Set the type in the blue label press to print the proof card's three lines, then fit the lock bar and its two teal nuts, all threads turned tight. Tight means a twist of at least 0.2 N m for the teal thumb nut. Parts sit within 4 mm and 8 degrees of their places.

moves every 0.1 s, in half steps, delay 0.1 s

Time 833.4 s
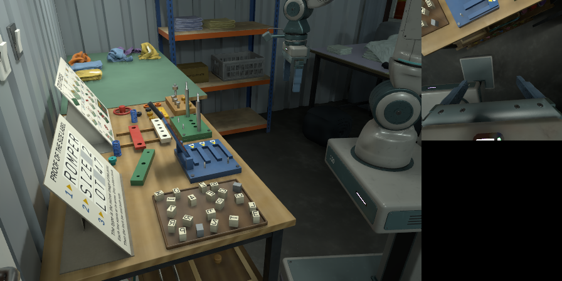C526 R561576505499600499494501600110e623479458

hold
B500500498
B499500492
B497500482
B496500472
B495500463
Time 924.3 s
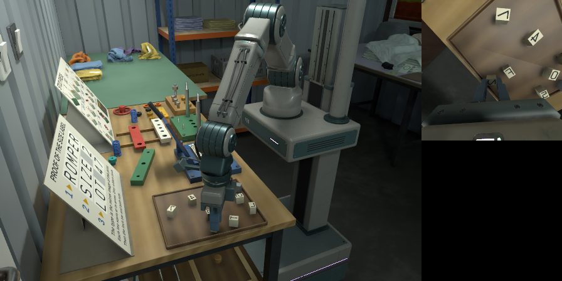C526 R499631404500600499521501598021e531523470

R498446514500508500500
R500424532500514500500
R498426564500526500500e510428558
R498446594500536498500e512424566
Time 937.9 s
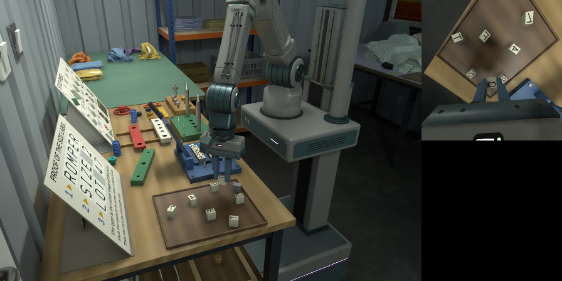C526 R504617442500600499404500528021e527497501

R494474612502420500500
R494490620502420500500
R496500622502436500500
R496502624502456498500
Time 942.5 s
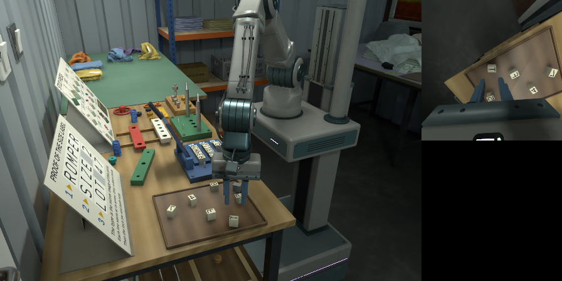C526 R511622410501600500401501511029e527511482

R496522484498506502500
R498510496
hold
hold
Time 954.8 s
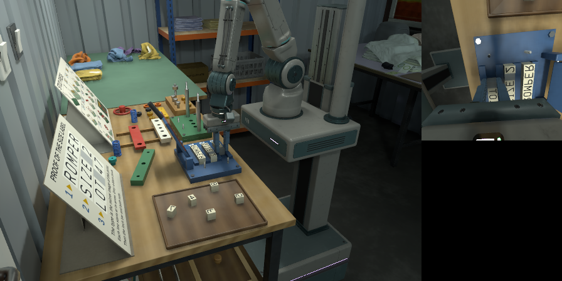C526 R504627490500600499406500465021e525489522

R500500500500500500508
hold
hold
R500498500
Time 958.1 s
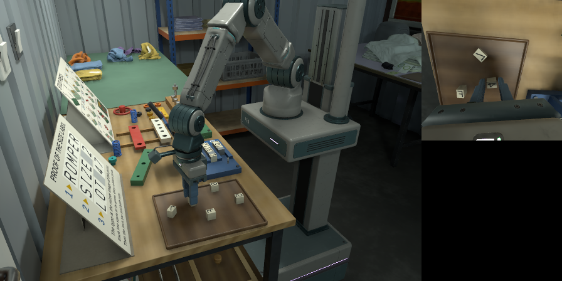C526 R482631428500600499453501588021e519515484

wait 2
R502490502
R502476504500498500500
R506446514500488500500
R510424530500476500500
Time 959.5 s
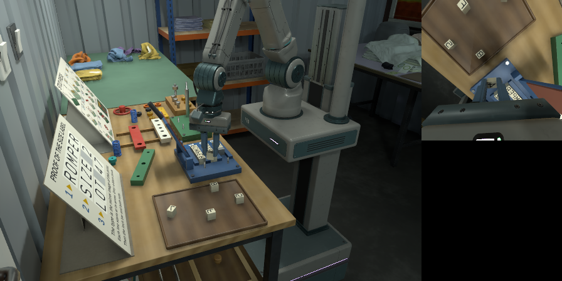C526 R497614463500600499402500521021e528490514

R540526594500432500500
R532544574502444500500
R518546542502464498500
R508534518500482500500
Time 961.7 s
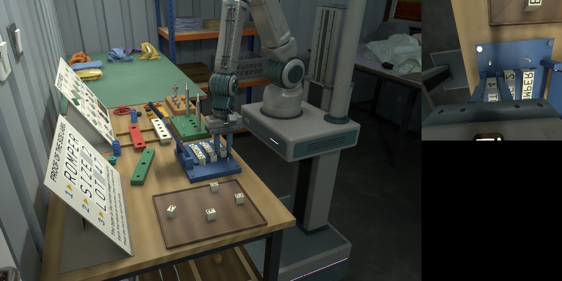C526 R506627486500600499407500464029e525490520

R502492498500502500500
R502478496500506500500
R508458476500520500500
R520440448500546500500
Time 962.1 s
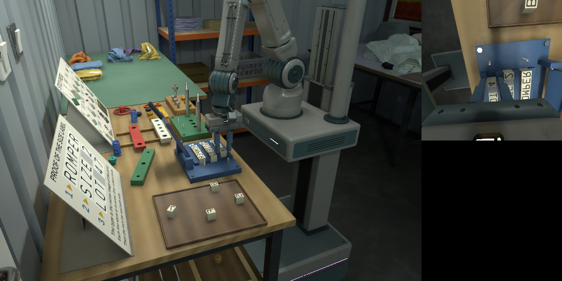C526 R506624486500600499405500468029e527489521

R530444412500568500500
R532468386500584498500
R522490370500592498500
R506500364500594500500
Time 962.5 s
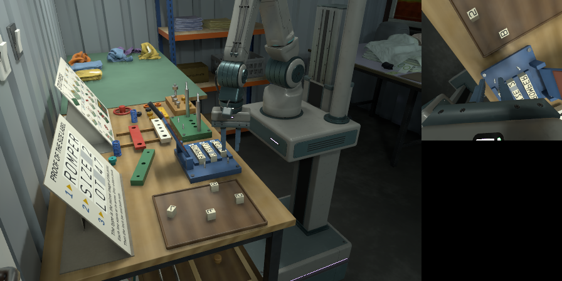C526 R511615466500600499402500518029e535487518

R486500366500594500500
R462500372498594500500
R436500384498594500500
R414500398498596500500
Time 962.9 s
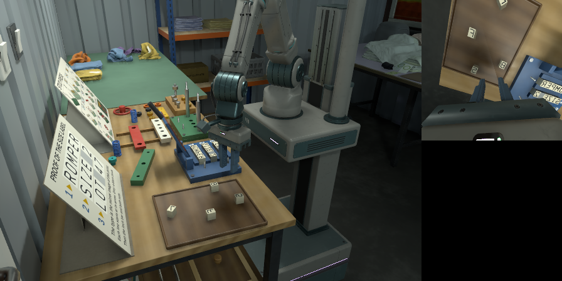C526 R507615439500600500434500575029e534495499

R394502416498596500500
R380502432498594500500
R380516448500590500500
R388540462500584502500
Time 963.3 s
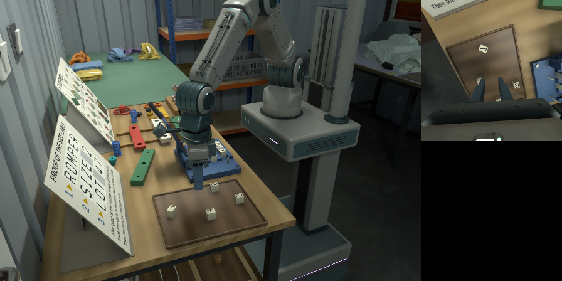C526 R485615422501600499497501600029e527508485

R414554476498566502500
R450548490498538502500
R478530500498516500500
R494514502498506500500
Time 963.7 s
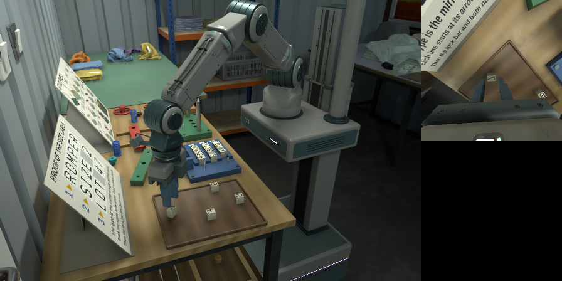C526 R470625418501600500536500593029e520522476

hold
hold
hold
R500510500
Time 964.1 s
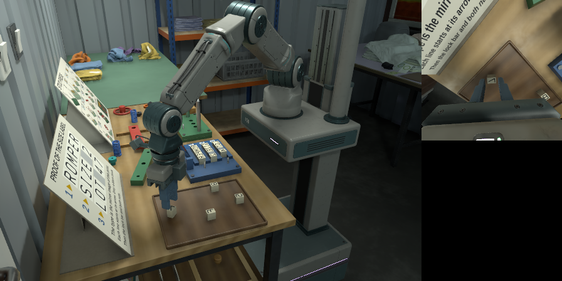C526 R470625418501600499537501593029e519523476

R500518500
R500524500
R498522500
R500516500
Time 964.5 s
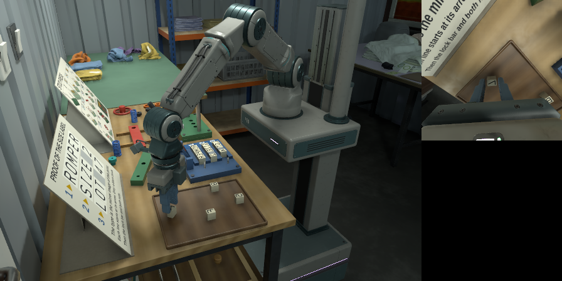C526 R470629418501600499537501593029e519525475

R500508500500500500471
hold
hold
hold
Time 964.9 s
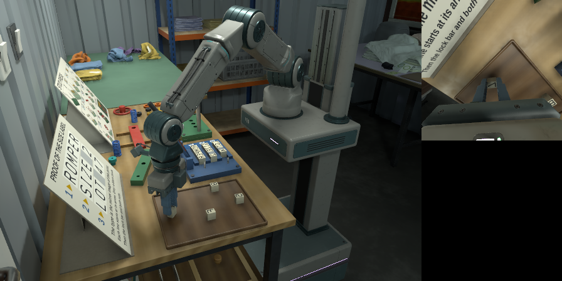C526 R469631418501600499537501593021e518526475

hold
R500490502
R500474502500498500500
R506442512500486502500
R514422526500470502500
R528426550500446500500
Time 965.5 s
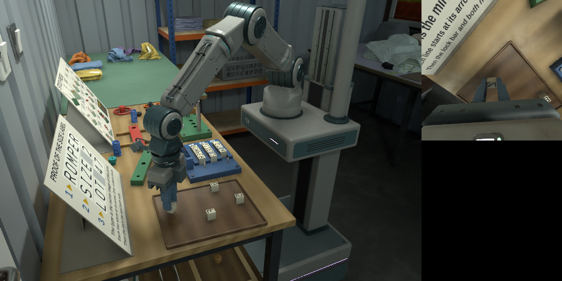C526 R470623419500600499531501595021e521518479

R540450570502428498500
R550474584502416498500
R552490590502412500500
R552498590500410500500
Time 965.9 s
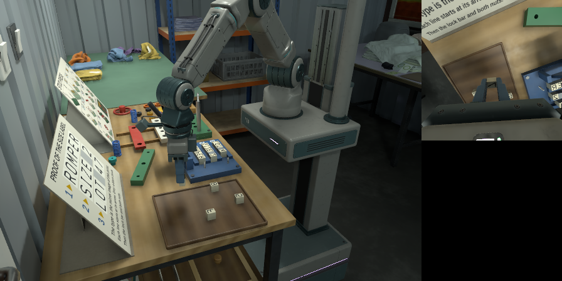C526 R478614432500600499487501599021e523507489

R552500590500410500500
R552500590502410500500
R552500590502410500500
R552500588502412498500
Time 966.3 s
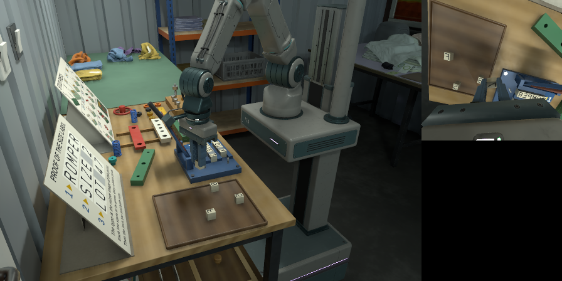C526 R490614453500600499424500565021e527494507

R552500590502412498500
R552500590502410500500
R550506588500412500500
R544526574500422500500
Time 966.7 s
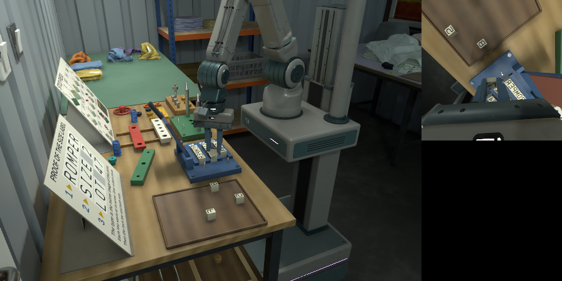C526 R501614471500600499400500506021e531487520

R534544558500434500500
R522546534502458498500
R510534516502480500500
R502518504500494500500
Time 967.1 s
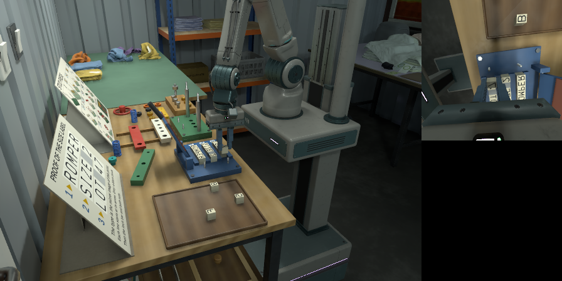C526 R507621481500600499405500468021e529488522

hold
hold
hold
R500502502
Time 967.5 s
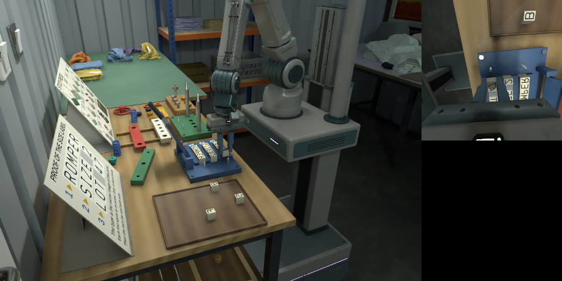C526 R507624482500600499406500465021e528488520

R498506504
R498512504
R498516504
R500514504
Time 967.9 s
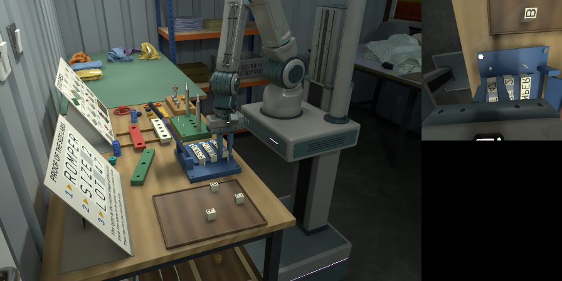C526 R507626483500600499406500465021e526489519

R500510502
R500506502
hold
hold
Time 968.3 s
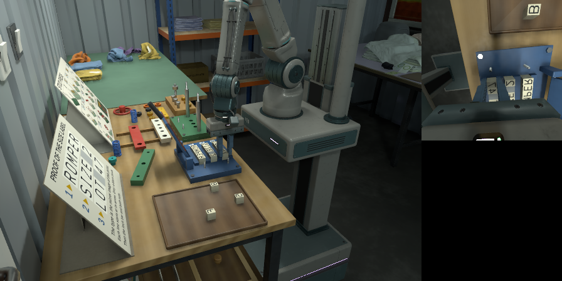C526 R507627483500600499406500465021e525490518

R500500500500500500510
R500500500500500500507
R500498500
R500492500
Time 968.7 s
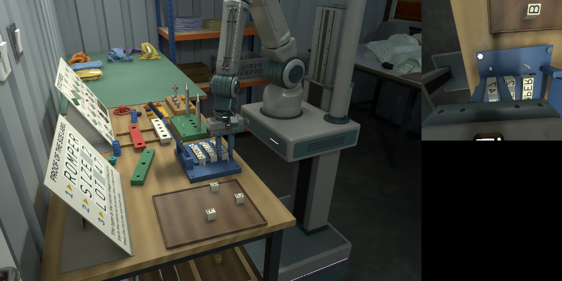C526 R507627483500600499406500465028e525490519

R498484500
R496480502500502500500
R488478508500506502522
R466474520498520504500
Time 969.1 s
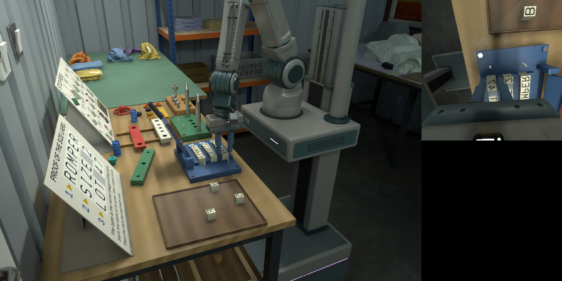C526 R506624483500600499406500466028e527489521

R442468534498536506540
R416466550496550506534
R398468560494560508500
R388472562492562508500
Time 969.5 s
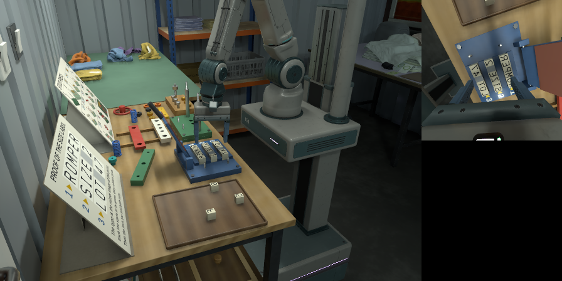C526 R493618491496600497400496494084e530486527

R384476556492560508500
R378482548492552508500
R374486540492546506500
R374490530492542506500
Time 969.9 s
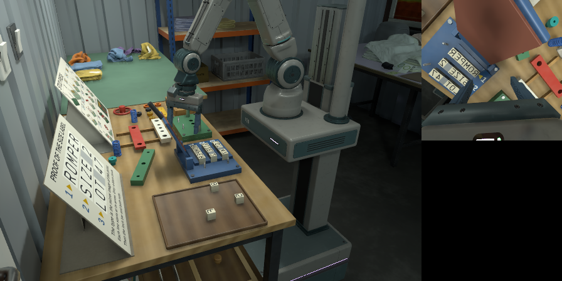C526 R465613503488599494408491538084e523488533

R374496518492542506500
R376502496492542504500
R378510474492542504500
R384516452490542504500
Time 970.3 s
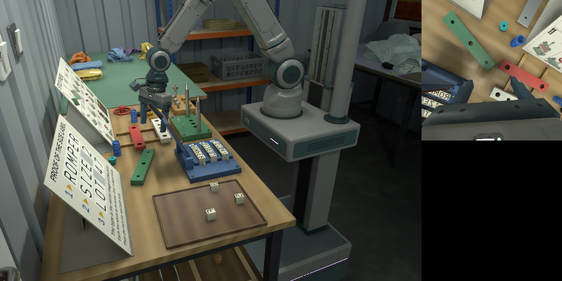C526 R442612505485599493422492562084e513493532

R386520440490542506500
R386522436490542504500
R386526436490538504500
R388532438490532502500
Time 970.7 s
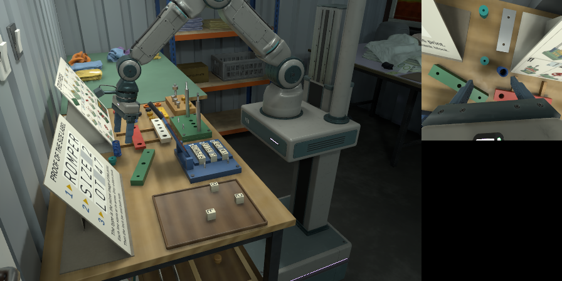C526 R418616493480598491444496583084e499506523

R390538444492526502508
R398542450494520502500
R412540458496516502520
R442532470498510502500
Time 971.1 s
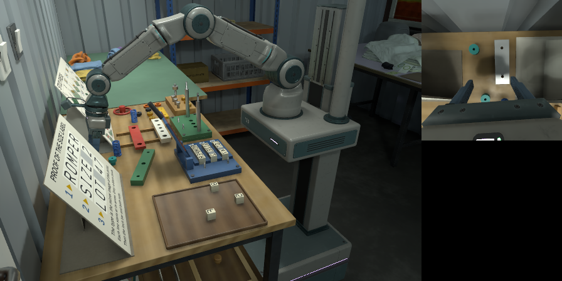C526 R396624483478597490460500592084e485527515

R468522482498504502500
R488510492
hold
hold
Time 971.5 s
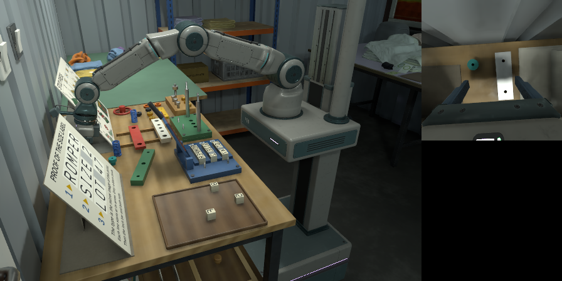C526 R389628480478597490463501593104e480539512

hold
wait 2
R496512502500502500500
R492522504
R494528504
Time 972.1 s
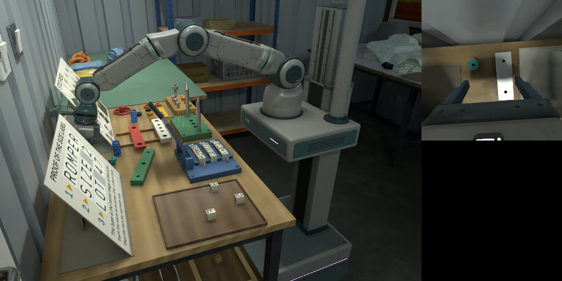C526 R389629480477597490463501593104e480540512

R498524504
R500516502
R500510502500500500484
R500506500
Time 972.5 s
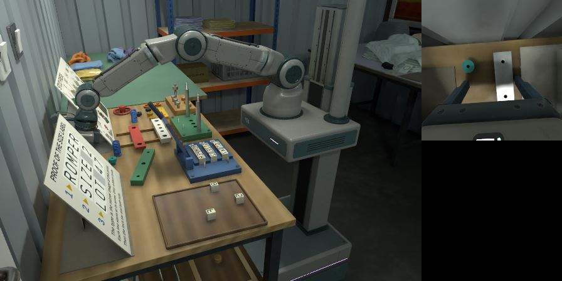C526 R388634480477597490464501593104e479543512

R502502496500500500481
R502500496
R502500494500500500481
hold
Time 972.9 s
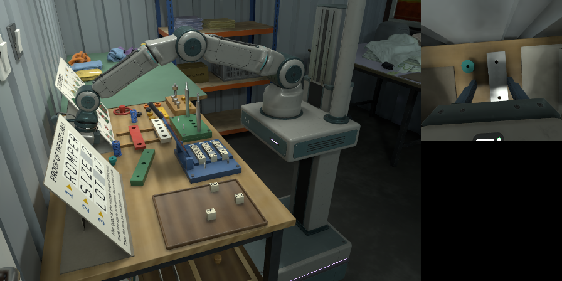C526 R389634480477597491464500593069e479543512

R502500496
R502500496
R502498498
R504488504500500498500
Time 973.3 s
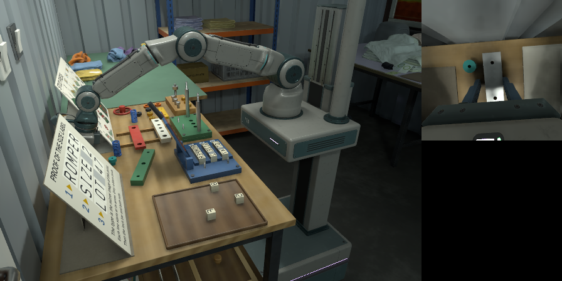C526 R389634479477597491464501593050e479543512

R508476510502500494500
R526470518506500486500
R544474524510500478500
R554480526510500474500
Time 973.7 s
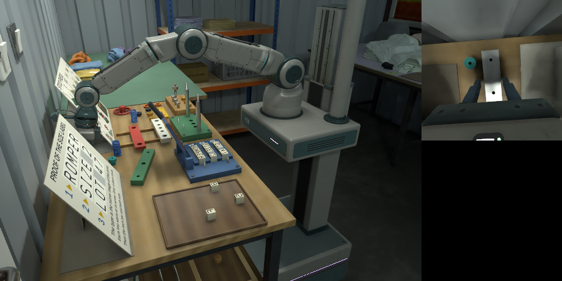C526 R391631481482598492464501593050e479541512

R552490522510500474500
R536496514508500480500
R520500508
R508500504502500496500
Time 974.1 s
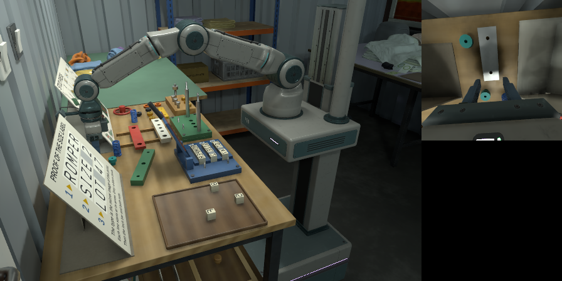C526 R401628485498600499464501593050e480539513

hold
hold
hold
R502518500
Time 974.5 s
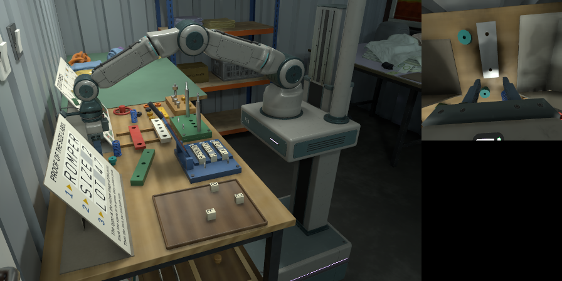C526 R402628486500600500464501593050e480539513

R502534498
R502534498
R500522498
R500514500
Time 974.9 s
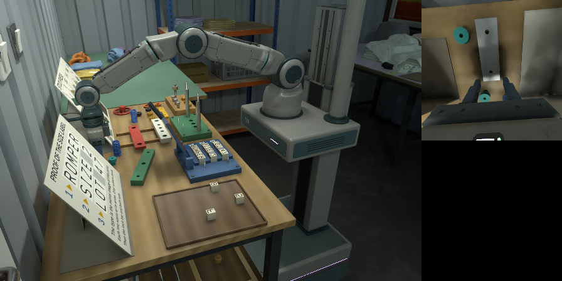C526 R402633485500600500464501593050e479541512

R500510500
hold
hold
R500498502500502500460
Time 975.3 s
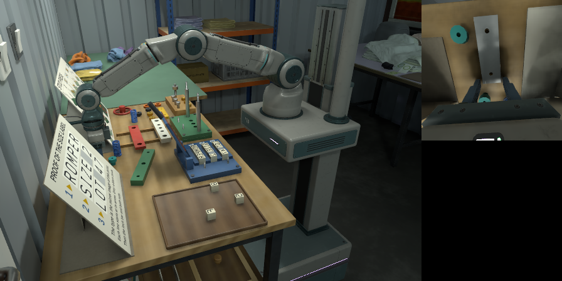C526 R403635485500600499464501593050e479542512

R500500500500502500460
R500500500500500500460
R500500500500498500490
R500498500500500500490
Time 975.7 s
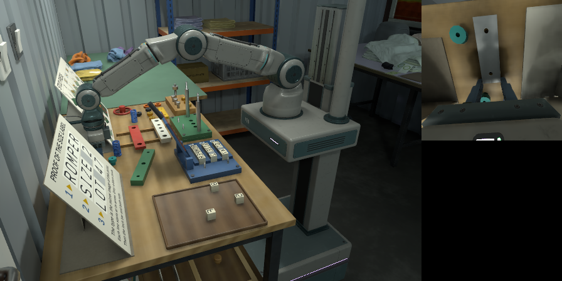C526 R403635485500600499464501593040e479542512

R500492500500500500490
R500484500
R500472500
R500464500
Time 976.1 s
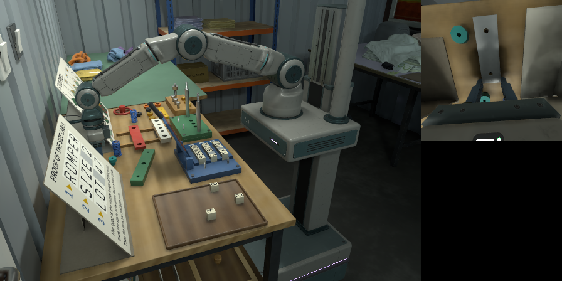C526 R403634485501600500464501593040e479542512

R500466500
R500476500
R498486500
hold
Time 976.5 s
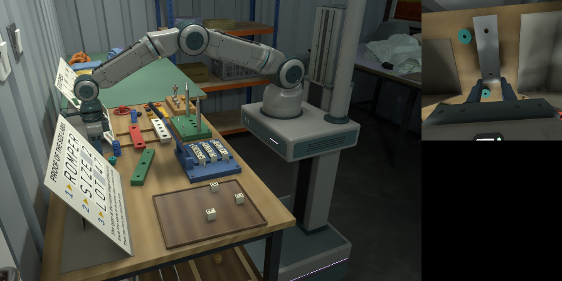C526 R403627485500600500464501593040e480538512

hold
hold
R508488504
R516474508
